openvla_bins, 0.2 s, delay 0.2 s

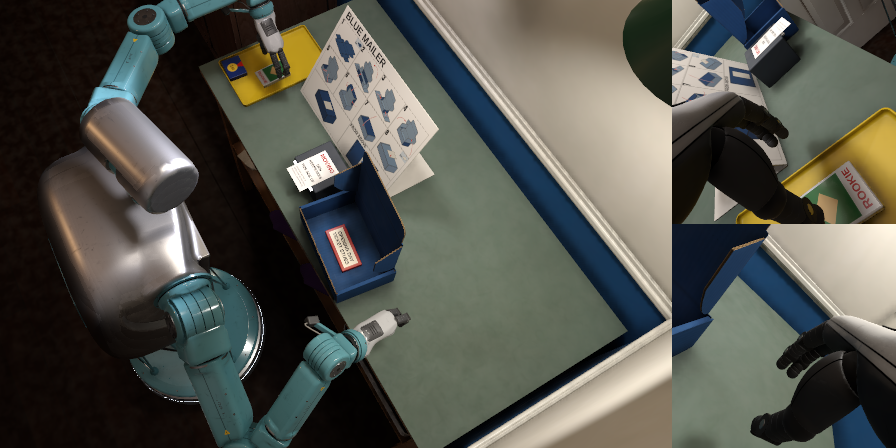R 106 230 1275, 22 24 94, 84 -54 -6, 56, tips 15 12 125, 21 82 126, 4 82 126. L -176 -452 1613, 0 39 92, -53 -78 33, 78, tips 15 0 125, 21 -93 126, 4 -93 125. Base. Camera 1407, 1 -39 -92

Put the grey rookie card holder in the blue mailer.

128 128 128 128 128 128 148 128 128 128 128 128 128 128 128 128 128 128 129 128 128 128 207 128 128 128 128 128 128 128 128 128 128 128 128
